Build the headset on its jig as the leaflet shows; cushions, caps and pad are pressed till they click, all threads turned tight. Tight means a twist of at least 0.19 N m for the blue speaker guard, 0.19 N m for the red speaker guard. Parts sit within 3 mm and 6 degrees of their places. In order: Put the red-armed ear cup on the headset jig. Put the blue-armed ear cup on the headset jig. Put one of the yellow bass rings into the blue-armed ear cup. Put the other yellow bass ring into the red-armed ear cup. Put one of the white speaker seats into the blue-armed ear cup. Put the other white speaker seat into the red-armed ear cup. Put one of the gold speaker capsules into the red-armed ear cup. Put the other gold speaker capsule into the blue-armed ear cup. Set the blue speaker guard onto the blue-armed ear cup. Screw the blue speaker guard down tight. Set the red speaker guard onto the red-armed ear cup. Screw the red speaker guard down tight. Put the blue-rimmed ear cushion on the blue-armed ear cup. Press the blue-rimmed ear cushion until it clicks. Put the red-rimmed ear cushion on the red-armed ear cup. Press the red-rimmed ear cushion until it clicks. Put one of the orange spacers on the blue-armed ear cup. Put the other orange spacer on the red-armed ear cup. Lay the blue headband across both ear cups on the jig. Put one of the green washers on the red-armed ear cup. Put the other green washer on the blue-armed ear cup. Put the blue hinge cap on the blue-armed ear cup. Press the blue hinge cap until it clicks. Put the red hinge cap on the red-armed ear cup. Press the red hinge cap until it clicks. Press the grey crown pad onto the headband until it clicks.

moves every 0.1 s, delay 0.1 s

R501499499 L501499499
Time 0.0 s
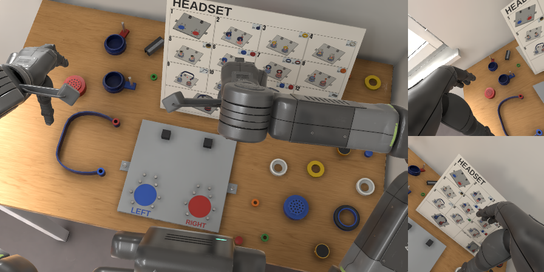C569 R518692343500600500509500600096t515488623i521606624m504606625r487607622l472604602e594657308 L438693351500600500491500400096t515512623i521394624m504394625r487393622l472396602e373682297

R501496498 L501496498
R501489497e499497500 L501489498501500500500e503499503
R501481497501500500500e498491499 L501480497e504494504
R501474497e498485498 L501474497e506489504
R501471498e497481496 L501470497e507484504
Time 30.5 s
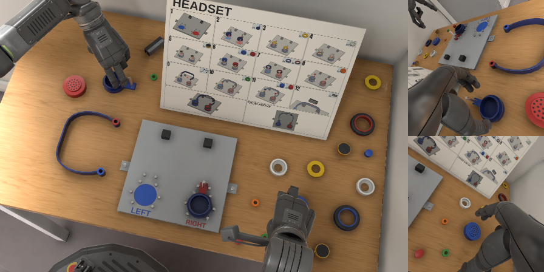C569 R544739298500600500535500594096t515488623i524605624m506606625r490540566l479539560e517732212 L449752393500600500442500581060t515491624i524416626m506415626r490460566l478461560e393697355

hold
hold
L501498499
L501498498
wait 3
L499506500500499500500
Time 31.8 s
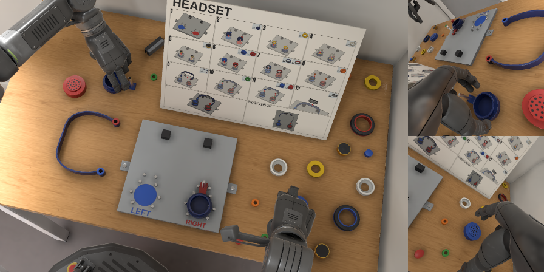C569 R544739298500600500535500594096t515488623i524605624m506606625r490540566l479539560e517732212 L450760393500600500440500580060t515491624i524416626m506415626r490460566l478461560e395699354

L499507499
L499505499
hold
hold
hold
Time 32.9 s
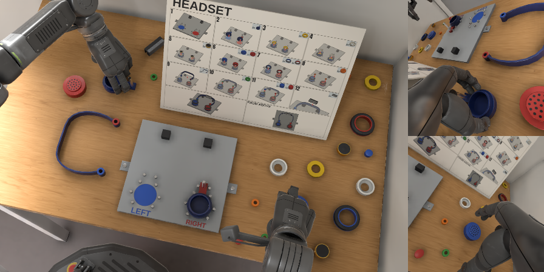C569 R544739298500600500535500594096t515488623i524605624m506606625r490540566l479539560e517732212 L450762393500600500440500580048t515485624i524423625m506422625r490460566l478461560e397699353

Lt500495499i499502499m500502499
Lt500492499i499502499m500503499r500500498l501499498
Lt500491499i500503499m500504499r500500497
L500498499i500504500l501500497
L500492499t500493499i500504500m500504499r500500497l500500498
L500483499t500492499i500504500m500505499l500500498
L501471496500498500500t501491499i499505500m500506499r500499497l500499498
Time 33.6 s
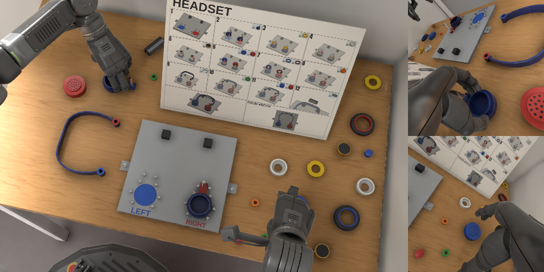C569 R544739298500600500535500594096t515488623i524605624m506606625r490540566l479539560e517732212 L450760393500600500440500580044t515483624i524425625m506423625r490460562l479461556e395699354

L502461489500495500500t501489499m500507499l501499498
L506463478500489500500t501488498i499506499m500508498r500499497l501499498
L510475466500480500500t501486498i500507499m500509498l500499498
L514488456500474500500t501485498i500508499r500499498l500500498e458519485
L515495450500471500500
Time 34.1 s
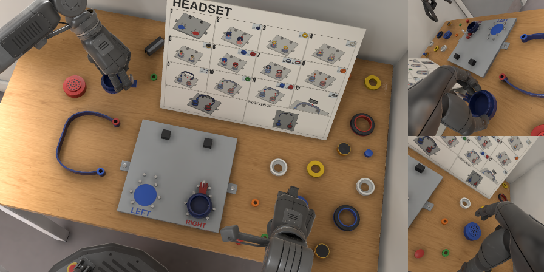C569 R544739298500600500535500594096t515488623i524605624m506606625r490540566l479539560e517732212 L454746378499600501419499558043t515483624i524426626m507424626r490459558l478459553e378704351

L517497447499470500500i499507499r500499498l500499498
L517499446499469499500
L517498447500469499500
L517499446500469499500
L517498447499469500500
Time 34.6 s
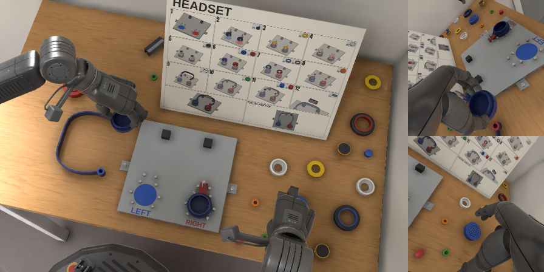C569 R544739298500600500535500594096t515488623i524605624m506606625r490540566l479539560e517732212 L462746351499600501400499508043t515483624i524426626m507424626r490458557l478458551e365713341

L518499447499469500500
L517499449500469500500e521533472
L517499450500470499500t502485498r500499499
L515500454500471499500
L513504461500475500500
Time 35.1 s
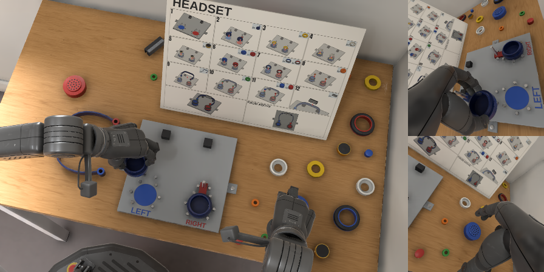C569 R544739298500600500535500594096t515488623i524605624m506606625r490540566l479539560e517732212 L471746326500600499409500458043t515483624i524426626m507424626r490457556l478458551e375728327

L510509470500480500500
L506515482500486500500
L502518491501492500500
L500516497
L500510500500499500500
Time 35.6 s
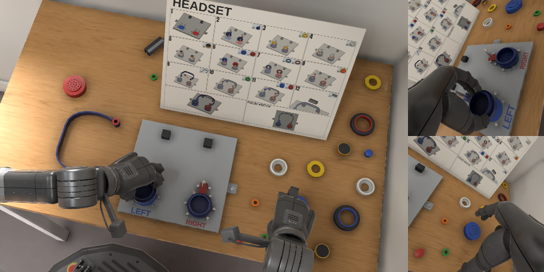C569 R544739297500600500535500594096t515488623i524605624m506606625r490540566l479539560e517732212 L473753319500600500418500442043t515483624i524426626m507424626r490457556l478458551e381735316

hold
L499501501
hold
hold
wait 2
L500500501
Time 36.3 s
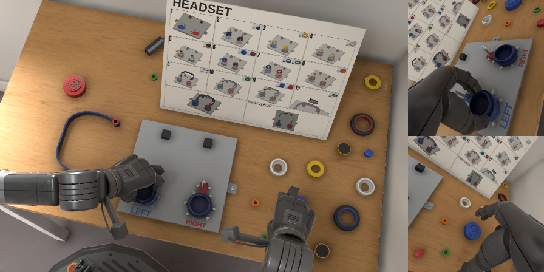C569 R544739297500600500535500594096t515488623i524605624m506606625r490540566l479539560e517732212 L473754319500600500419500442043t515483624i524426626m507424626r490457556l478458551e380735315

L500500502
hold
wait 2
L499500500
L499502500500499501500
L499504500
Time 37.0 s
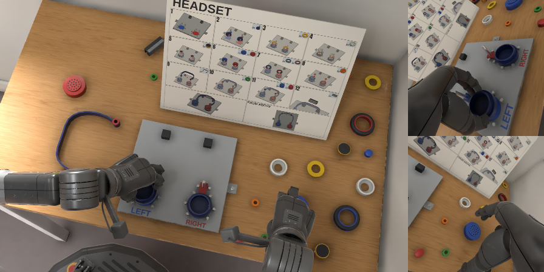C569 R544739297500600500535500594096t515488623i524605624m506606625r490540566l479539560e517732212 L473755319499600500419499441043t515483624i524426626m507424626r490457556l478458551e380735315

L500505500500499500500
L500505500
L500504500500499500500
L499504501500499500500
L499505501
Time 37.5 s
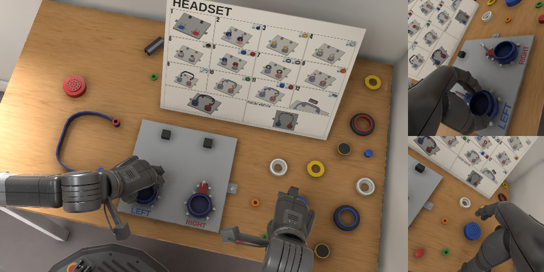C569 R544739297500600500535500594096t515488623i524605624m506606625r490540566l479539560e517732212 L473757319500600500420500440043t515483624i524426626m507424626r490457556l478458551e379736314

L499505501
L500504500
L500503500
L500503500
hold
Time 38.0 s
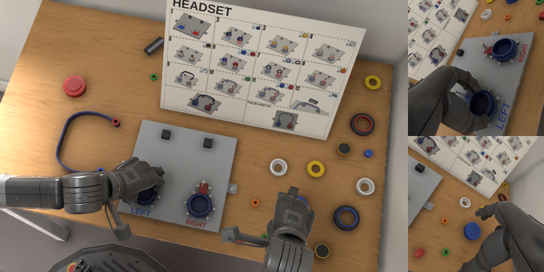C569 R544739297500600500535500594096t515488623i524605624m506606625r490540566l479539560e517732212 L473759319500600500420500440043t515483625i524426626m507424625r490457556l478458551e379736314

hold
L500499501
hold
Lt503484498m499509498
L499500500
hold
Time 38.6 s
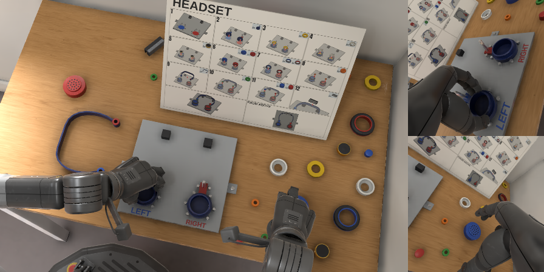C569 R544739297500600500535500594096t515488623i524605624m506606625r490540566l479539560e517732212 L473759319500600500420500440043t516483625i524426626m506424626r490457556l478458551e379736314

hold
Rt500505501i500491501m500494500 Lt501492499i499504499m500504499
Rt500511501i500486501m500489500 Lt500501500i500501500m500501500
Rt500511501i500486500m500488500 Li500499500m500499500
Rt500513500i500489500m500488500 Lt500502500i500498500m500498500
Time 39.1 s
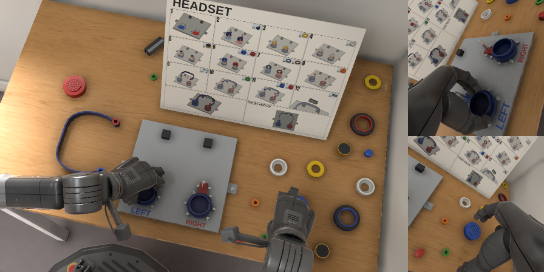C569 R544739297500600500535500594082t515497624i524592625m506596625r490540566l479539560e517732212 L473759319500600500420500440045t516485625i524425626m506424626r490457556l478458551e378736314

Rt500512500i500488500m500488500 Lt500502500i500498500m500497500
Rt500513500i500494500m500488500 Lt500503500i500497500m500496500
Rt500506500i500495500m500495500 Lt500507500i500490500m500492500r500501504l500501503
Rt500504500i500497500m500495500 Lt499505500i500491500m500494500
Rt500504500 Li500495500m500497500r500502507l501502506
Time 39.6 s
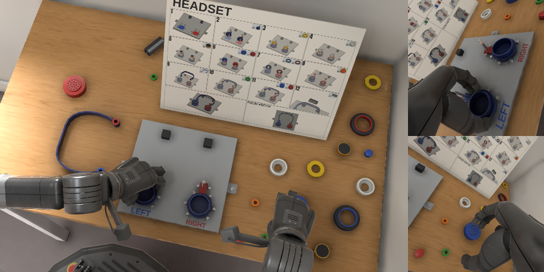C569 R544739297500600500535500594055t515512624i524580625m506582625r490540566l479539560e517732212 L473760319500600500420500440061t516491625i524415626m506415626r490458559l478459554e378736314

Rt501525496i499487498m500487497r500501498l500500498 Ll500501503
Rt500501500i500499500m500499500r500501500l501500500 Lr500499503l500500503
Rt500496500i500503500 Lr500500502l500500502
R503499498500504500500m500505501r500500501l500500501 L500492501r500500502
R509499493500510500500i500503500 L499481501
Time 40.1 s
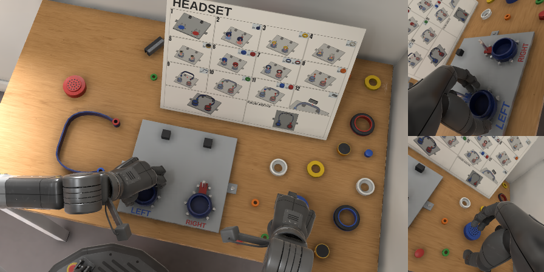C569 R545739297500600500538500592050t515515624i524580625m506580625r490540566l479539560e517732212 L473758319500600500420500440061t515491625i524415626m506416626r490459565l478460558e379736314

R516499487500518500500 L493472505500503500500r500501501l501500501
R522499483500525500500 L483471511500509500500r500501501
R525499481500530500500 L474477517500514500500
R526499480500533500500 L468485521500518500500l500501501
R526499479500532500500 L466491522500519500500
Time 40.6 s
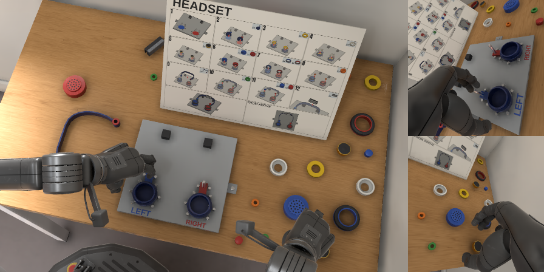C569 R555739289499600501572500569051t515514624i524580625m506580625r490540566l478539560e514734211 L464747325500600500411500455061t515491625i524415626m506416626r490460566l479460559e370729323

R527500479499532499500 L466493522499520500500
R525501481499529499500 L470494520499518500500
R522501483499526500500 L473494518500516500500
R518503486500522500500 L477495514500513500500
R514505489500518500500 L481496512499511500500
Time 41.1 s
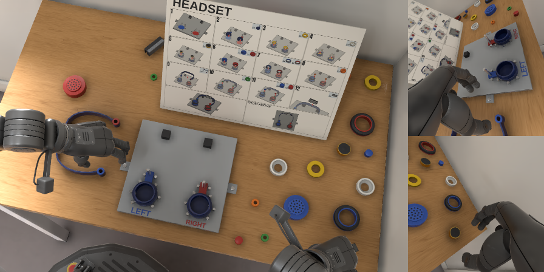C569 R567739279500600500596500527051t515514624i524580625m506580625r490540566l478539560e512735215 L449744335500600501401500484061t515491625i524415626m506416626r490460566l479461560e349713332

R510507493499512500500 L486497510499508500500
R505508497499506499500 L490498507500505500500
R502507499500502499500 L494499504500503500500
R500504500
R500501500
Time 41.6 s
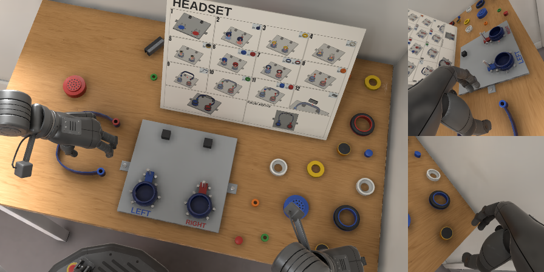C569 R570743277500600500599500515051t515514624i524580625m506580625r490540566l478539560e510735216 L444743338500600500400500493061t515491625i524415626m506416626r490460566l479461560e343707334

L500499500
hold
B500500501
B502496509
B507490523
B512484539
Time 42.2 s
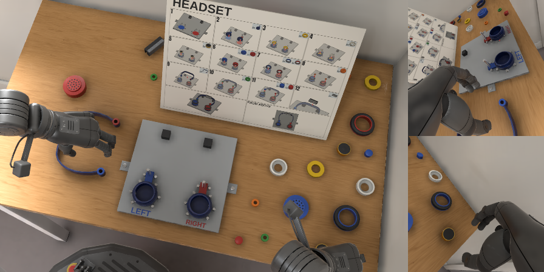C569 R570742283501600500598499520051t515514624i524580625m506580625r490540566l478539560e513735218 L442743339500600500401500488061t515491625i524415626m506416626r490460566l479461560e343707331

B516479553
B518475563
B520473568
B520472568
B519474564
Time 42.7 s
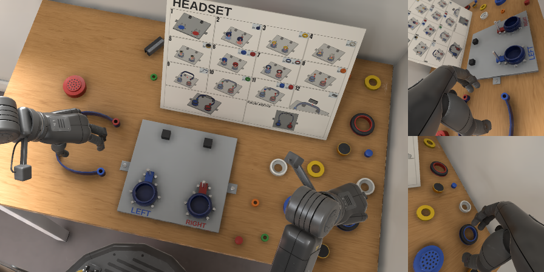C569 R575743318500600500590500543051t515514624i524580625m506580625r490540566l478539560e534735239 L438743340500600500407500464061t515491625i524415626m506416626r490460566l479461560e342707310

B517477557
B513482545
B509488530
R498498499500500500500 B504495514
hold
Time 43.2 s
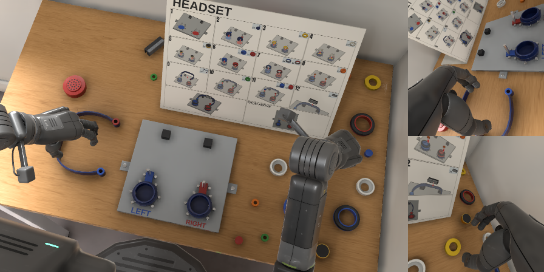C569 R574743336500600500584500554051t515514624i524580625m506580625r490540566l478539560e544735255 L435743341500600500412500453061t515491625i524415626m506416626r490460566l479461560e344707297

hold
hold
hold
hold
hold
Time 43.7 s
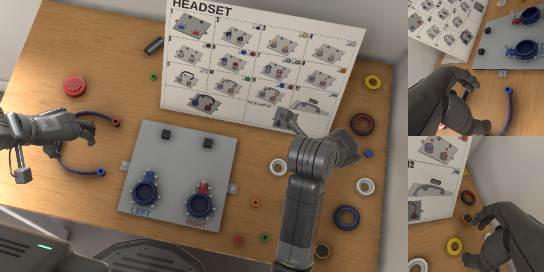C569 R574743335500600500584500554051t515514624i524580625m506580625r490540566l478539560e544735255 L434743341500600500412500453061t515491625i524415626m506416626r490460566l479461560e344707297

hold
hold
R500507499
R501515499
R501524499
R501527499
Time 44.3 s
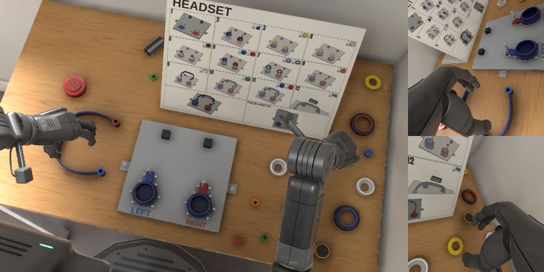C569 R574747335500600500584500554051t515514624i524580625m506580625r490540566l478539560e543736252 L434743341500600500412500453061t515491625i524415626m506416626r490460566l479461560e344707297

R500528499
R500525500
R500522500
R500519500
R500516500
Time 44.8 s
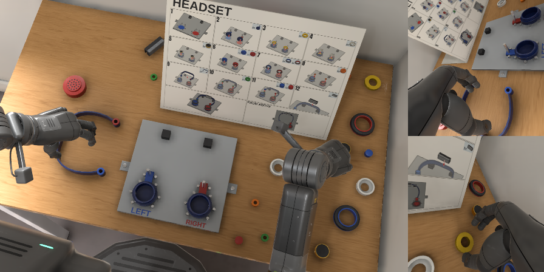C569 R574761334500600500584500554051t515514624i524580625m506580625r490540566l478539560e539738248 L434743341500600500412500453061t515491625i524415626m506416626r490460566l479461560e344707297

R500512500
R501509500
R501506500
hold
hold
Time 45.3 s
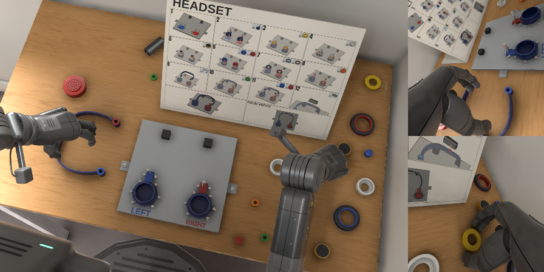C569 R574765334500600500584500554051t515514624i524580625m506580625r490540566l478539560e538738247 L434743341500600500412500453061t515491625i524415626m506416626r490460566l479461560e344707297

Rt500504500i500497500m500498500
Rt500506500i500495500m500496500
hold
Ri500495500m500496500
Rt500504500i500495500m500496500
Rt500504500m500496500
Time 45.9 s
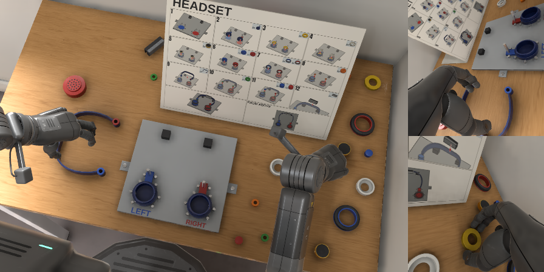C569 R574765334500600500584500554041t515518624i524574625m506574625r490540566l478539560e538738247 L434743341500600500412500453061t515491625i524415626m506416626r490460566l479461560e344707297

Rt500504500i500496500m500496500
Rt500504500i500496500m500496500
Rt500505500i500496500m500496500
Rt500501500i500501500m500496500
Rt500504500i500499500m501500500r500500499
Rt500509498i499497499m500499499r500500497l501500498
R500499500t501511498i499495499m500498499
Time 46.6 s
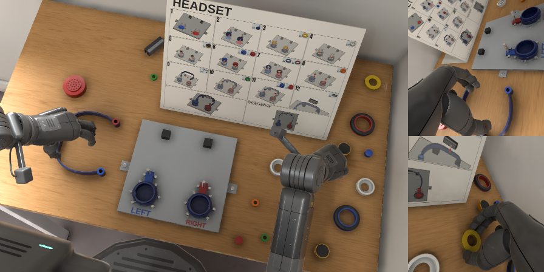C569 R574765334500600500584500554035t515520624i524570625m506570625r490540565l479539559e538738247 L434743341500600500412500453061t515491625i524415626m506416626r490460566l479461560e344707297

R500489500m500496499r500500497l501501497
R499475500500499500500i500495499m500495499r500500497
R491462499500495500500r500500497l501500498
R479459497500489500500r500500497l500500498e510496503
R462470494500480500500
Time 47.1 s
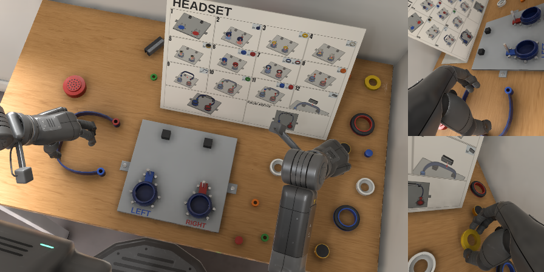C569 R570752334500600500580500559034t515521624i524570625m506570625r490540561l479540555e541737248 L434743341500600500412500453061t515491625i524415626m506416626r490460566l479461560e344707297

R450485492500472500500r500501497l500500498
R444495491499468500500
R443499491500467500500r500501497l500501498
R442501491500467501500
R442501491500467501500
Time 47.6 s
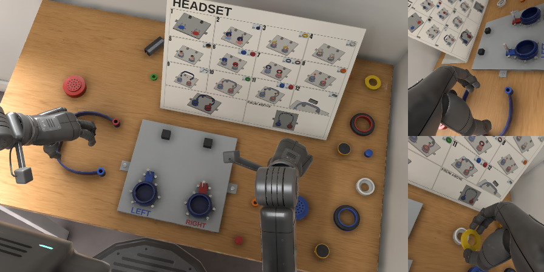C569 R539748329501600500534500594034t515521624i524570625m506570625r490541557l478541553e542737239 L434743341500600500412500453061t515491625i524415626m506416626r490460566l479461560e344707297

R442500491500468501500r500501499l500501498
R441500491500467501500
R442500491500467501500
R443500492500467500500r499501499
R443500492500468501500
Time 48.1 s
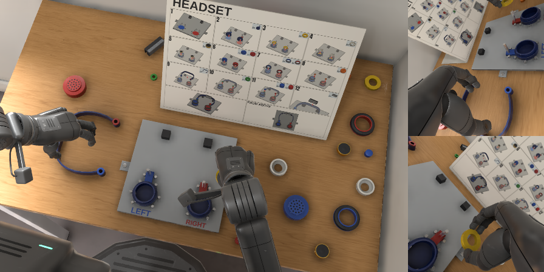C569 R513749325501600500482500598034t515521624i524570625m506570625r490542556l478542551e544737238 L434743341500600500412500453061t515491625i524415626m506416626r490460566l479461560e344707297

R443500492499468501500
R443500492499468501500
R445500492500468501500
R450500493500471501500
R457501494500475501500
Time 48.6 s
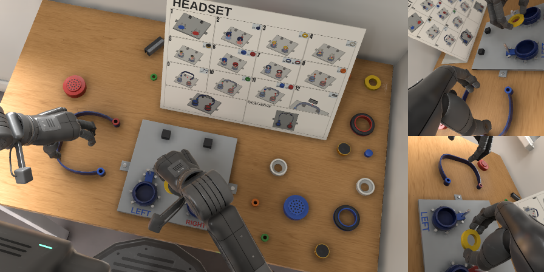C569 R484749321501600500433500574034t515521624i524570625m506570625r489543556l478542551e542737249 L434743341500600500412500453061t515491625i524415626m506416626r490460566l479461560e344707297

R465503495500481501500
R472505496500485500500
R484507498500491500500
R494509500500495501500
R499506500
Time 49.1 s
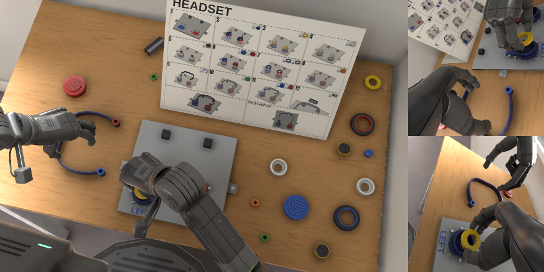C569 R472752319500600500418500557034t515521624i524570625m506570625r489543556l478542551e538738255 L434743341500600500412500453061t515491625i524415626m506416626r490460566l479461560e344707297

hold
R501500500
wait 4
R502499500
hold
hold
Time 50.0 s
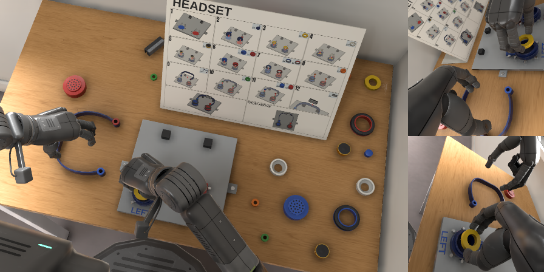C569 R472752319500600500418500557034t515521624i524570625m506570625r489543556l478542551e539737254 L434743341500600500412500453061t515491625i524415626m506416626r490460566l479461560e344707297

hold
R501501501
R501503502
R501504502
R501505502499500500500
R501505501
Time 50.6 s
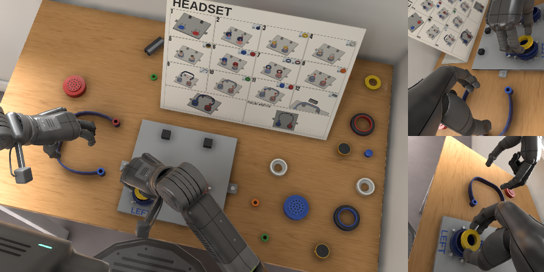C569 R472754320500600500418500557034t515521624i524570625m506570625r489543556l478542551e539738254 L434743341500600500412500453061t515491625i524415626m506416626r490460566l479461560e344707297

R500505501
R500505500
R501505500
R501504500
R501503500
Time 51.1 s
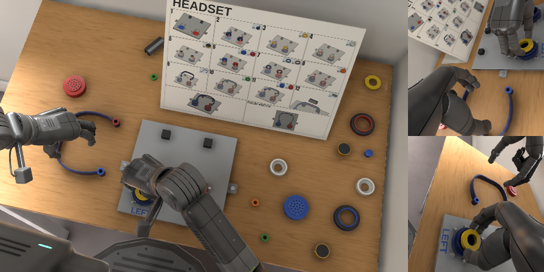C569 R472757320500600499418500557034t515521624i524570625m506570625r489543556l478542551e539738253 L434743341500600500412500453061t515491625i524415626m506416626r490460566l479461560e344707297

R501502500
hold
hold
Rt500504499i499498499m500497499
Rt499500500i500500501m500500501
Rt500499500i500501500m500501500
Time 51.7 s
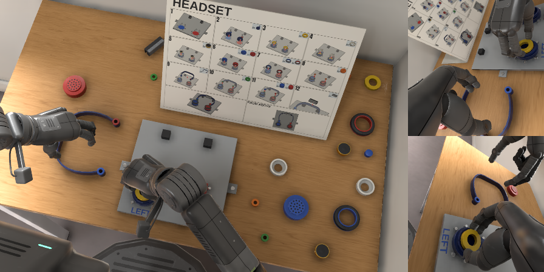C569 R472757320500600500418500557035t515520624i524570625m506570625r489543556l478542551e539738253 L434743341500600500412500453061t515491625i524415626m506416626r490460566l479461560e344707297

Rt500499500i500502500m500502500
Rt500498500i500503500m500503500
Rt500498500i500503500m500504500
Rt500496500i500506500m500509501r500500503l500499503
Rt500498500m500510501r500499504
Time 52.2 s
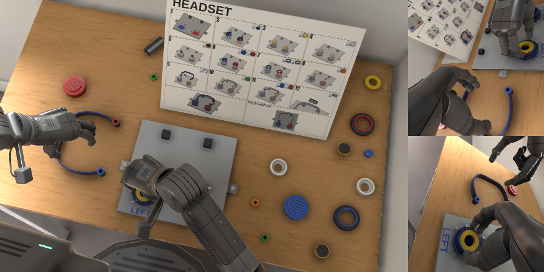C569 R472757320500600500418500557041t515517624i524574625m506572624r489543556l478542551e539738253 L434743341500600500412500453061t515491625i524415626m506416626r490460566l479461560e344707297

Rm500506501r501498507l501498506
Rm500501500l501499504
Rr500501504l500500503
Rm500498500r500500502l500500502
Rm500499500r500500502
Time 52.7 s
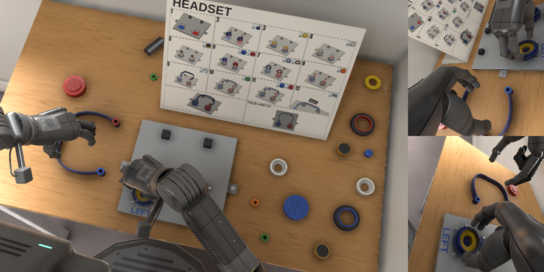C569 R472757320500600499418500557048t515515624i524578625m506579625r490541564l478540558e539738253 L434743341500600500412500453061t515491625i524415626m506416626r490460566l479461560e344707297

Rr500499502
Rl501500501
R501497500
R502487500502500500500
R507477502503501500500l500499501e500499504
R524476506504505499500
